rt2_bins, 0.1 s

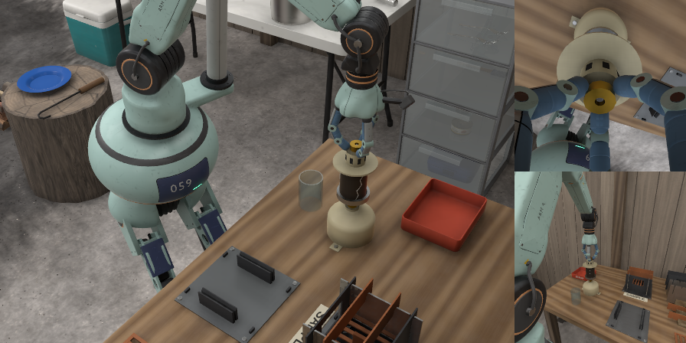R 406 227 250, -1 0 -100, 17 -99 0, 26, tips 0 -20 146, 19 11 146, -18 10 147. Base. Camera 1109 -491 989, -65 43 -63, 58 81 -4

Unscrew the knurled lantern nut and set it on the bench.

0 128 128 128 128 128 167 236 128 128 128 128 128 128 128 128 128 128 128 128
